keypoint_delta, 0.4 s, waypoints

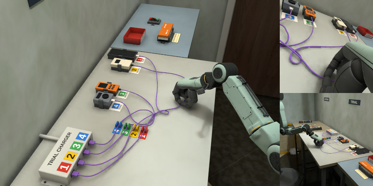R 182 769 890, -14 99 -3, -62 -6 78, 0, tips 22 47 129, 25 63 131, 8 54 77, -13 51 69. Base. Camera 1620, 0 62 78, 100 -1 0

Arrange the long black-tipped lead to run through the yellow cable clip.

R501499511500501500500501500t501504498i501495497m500500500r500499500 B500500500
